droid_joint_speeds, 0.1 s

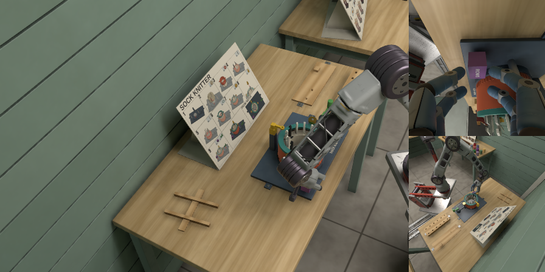R joints -13 31 112 -25 66 64, 728 -6 74, -33 -47 -82, 82 -58 1, 37, tips 19 -26 147, 18 27 146, -18 26 146, -18 -25 147. Torso joints 312. Camera 1029 940 1335, 2 -69 -72, -99 8 -10

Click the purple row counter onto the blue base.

[-0.01, -0.01, 0.00, 0.00, 0.01, 0.00, 0.72, 0.000, 0.000, 0.000, 0.000, 0.000, 0.000, 0.000, 0.000, 0.000, 0.000, 0.000, 0.000, 0.000]
